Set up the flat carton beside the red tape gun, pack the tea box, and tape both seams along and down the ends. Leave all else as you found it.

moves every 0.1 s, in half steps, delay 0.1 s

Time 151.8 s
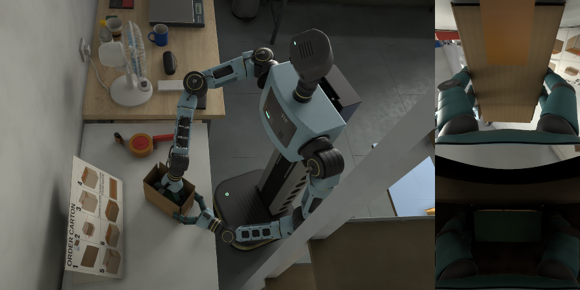C558 R484850395482594472417500555112t519427627i519572628m481572627r481427628e507767479 L502848386416500554446499416105t519560631i519439631m481438631r481561631e617813362

R502388504
R501382502 Lm500517504
R503382501
R499382503t500505503i500495503m500494503r500507503
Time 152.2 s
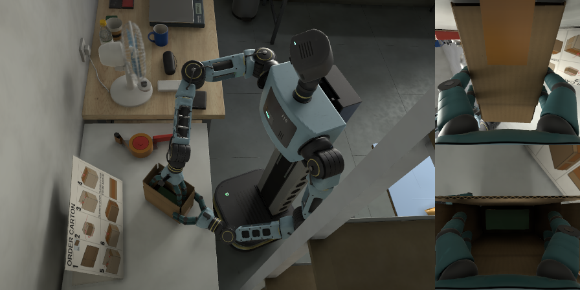C558 R484833396481594472417500556112t519428627i519572628m481572628r481428628e504758483 L502848386415500553447500415105t519560631i519439631m481438631r481561631e617813362

R488392511t500512503i500489503m500488503r500513503e496450522
R475404520t500512503i500489503m500488503r500512503e495456525
R456424540t500510501i500490501m500490501r500511501e495466537
R441442555t500514501i500487501m500486501r500513501e495476546
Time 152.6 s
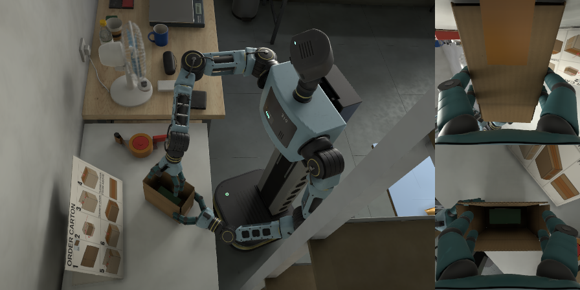C558 R482816397481594471417500556107t519439631i519562631m481562631r481439631e503749487 L502848386415500553447500415105t519560631i519439631m481438631r481561631e617813362

R438460558t500513500i500487500m500487500r500513500e496484543
R446472552t500512500i500488500m500488500r500512500
R466482534t500511500i500489500m500488500r500511500
Rt500505500i500489500m500495500r500505500
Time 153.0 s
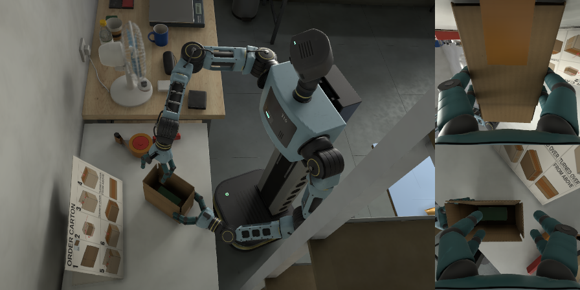C558 R472810406481594471417500555079t519454631i519549631m481548631r481453631e502746494 L502848386415500553447500415105t519560631i519439631m481438631r481561631e617813362

Rt500505500i500495500m500495500r500505500
R501498502t500503500i500495500m500495500r500505500
Rt500503500i500497500m500495500
Rt500509499i500487499m500486499r500513499
